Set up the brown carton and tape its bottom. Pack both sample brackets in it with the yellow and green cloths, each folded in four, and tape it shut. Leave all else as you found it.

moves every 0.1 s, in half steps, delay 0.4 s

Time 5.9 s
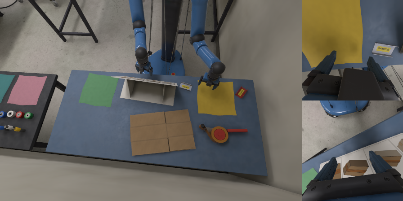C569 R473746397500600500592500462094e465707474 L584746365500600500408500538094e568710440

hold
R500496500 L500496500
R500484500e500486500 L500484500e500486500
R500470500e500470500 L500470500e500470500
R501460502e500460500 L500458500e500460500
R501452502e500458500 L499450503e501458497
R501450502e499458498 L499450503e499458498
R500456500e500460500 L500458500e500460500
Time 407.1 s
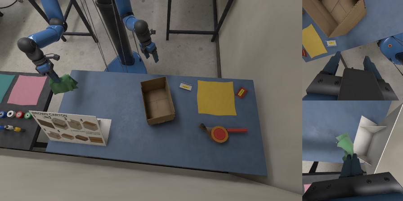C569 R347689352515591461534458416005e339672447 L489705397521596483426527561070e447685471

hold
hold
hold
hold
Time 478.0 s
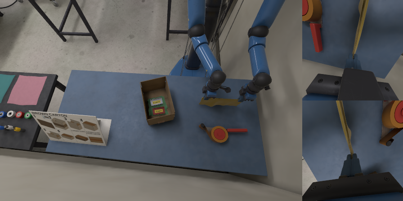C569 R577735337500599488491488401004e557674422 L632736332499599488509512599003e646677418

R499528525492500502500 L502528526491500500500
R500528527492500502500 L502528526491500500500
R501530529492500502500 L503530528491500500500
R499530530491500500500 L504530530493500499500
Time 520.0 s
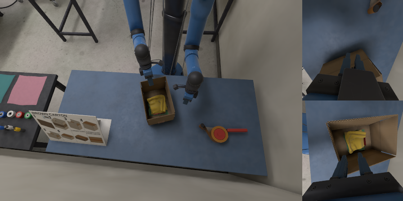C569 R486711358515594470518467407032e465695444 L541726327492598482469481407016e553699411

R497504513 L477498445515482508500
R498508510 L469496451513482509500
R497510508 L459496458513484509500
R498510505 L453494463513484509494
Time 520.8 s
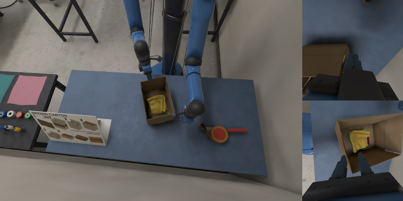C569 R485713364515594468518466408035e463697452 L533728302482598502494501400006e550688377

R501512502 L448492495510488506500
R501510502 L449494501507490505500
R500510500 L453494504507490505500
R498510501 L458494505507490505500
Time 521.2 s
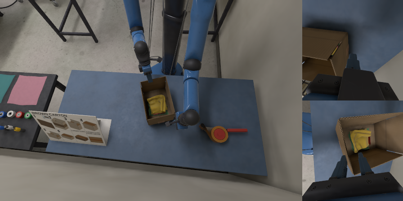C569 R485715365515594468518466408035e463698453 L520726295476596511507513401000e546681367

R498510501 L466496508506494504500
R501510502 L473496509504496503500
R501508502 L481498512
R500506500 L488498513
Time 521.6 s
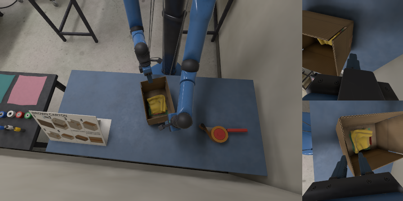C569 R485718365515594468518466408035e463698454 L510725294471595515515520403000e542678364

R500504500 L494498510
L496500506
R500502500
hold
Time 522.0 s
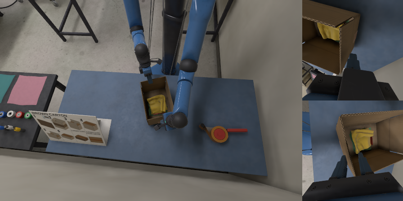C569 R485720365515594468518466408035e462698456 L503724297469593517519524405000e540678364

hold
hold
R501498502
hold
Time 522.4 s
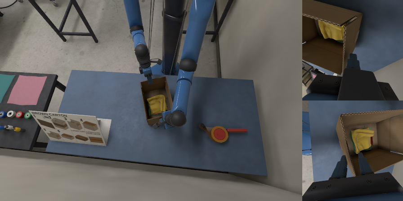C569 R485721365515594468518466408035e462698456 L502724298468593517519524405000e540678365

hold
L503500501
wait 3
R500500500 L499498503
R499500498 L497498504
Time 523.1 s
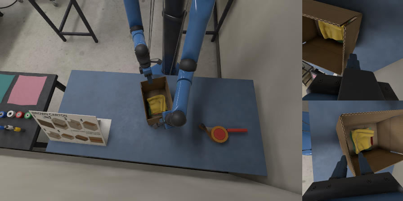C569 R485721365515594468518466408035e462698456 L502724298468593517519524405000e540678365

R500500496 L496500506
R500500496 L496500509502500499500
R501500493498498501500 L496498511
R502500490498498501497 L497498513
R504500489 L496500513503500501500
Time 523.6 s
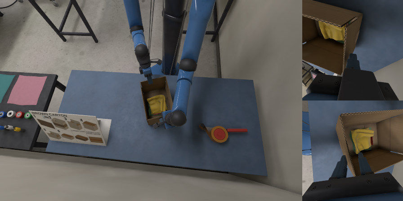C569 R485721365515594468518466408035e462698456 L502724299468593517519524405000e540679366

R504498487 L496500515
R504500482497500499500 L496502518503500501500
R505500475 L494504523505500502500
R507502470 L491504531508502503500
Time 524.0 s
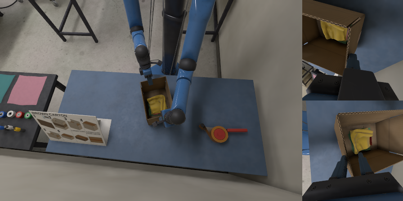C569 R485721363515594468519466408035e462698454 L501724301469593518519525405000e540680367

R510504462492500497494 L489508537511504504500
R511508454 L485512541513504503500
R512512447485502496492 L483516547515504504500
R501502497500500500500 L500502496500500500500
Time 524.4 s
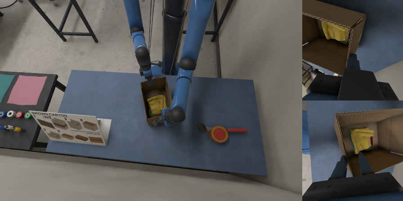C569 R485721362514595471519469407037e463697452 L501724302469594517520524405000e540681368

hold
R501504488493500499508
R501498493
R502498495 L496498511
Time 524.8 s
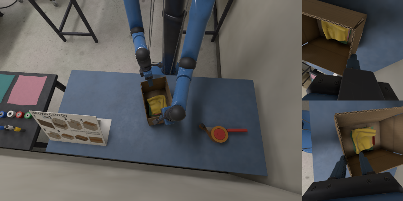C569 R485722363513596476520474406034e464696449 L502723303469594514521521405000e540682370

hold
hold
hold
hold
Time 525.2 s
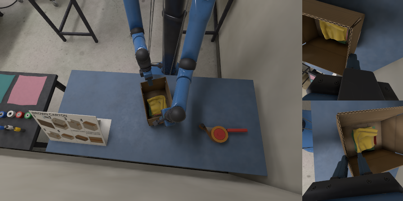C569 R485722362513596477520475405031e464696449 L502724301469594513521521405000e540682370

hold
hold
R501500497495500498493 L498500505
R502500499494502496494 L499500503
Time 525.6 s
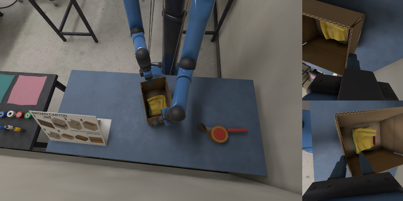C569 R485722362513596476520473406039e464696449 L502724302469594514521521405000e540682370

R502498504492502497500 L497502499505502502500
R501496506490502498500 L498502496505504502500
R499496507489502496500 L500498496504504503500
R497498508491502496500 L504494494503502501510
R495500507495502498500 L507488496496504497507
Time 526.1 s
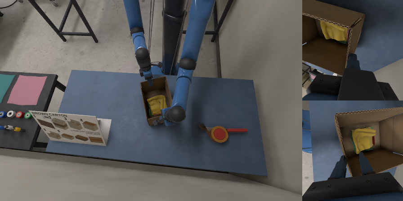C569 R485722362514596474519471406038e463697450 L502724302469594514521521405000e540682369

R493502504497504499500 L510480502491506496510
R491504500500504500500 L513474504487504496500
R488504499502504499500 L514472506484504495508
R488504499502506499500 L516474510486506494500
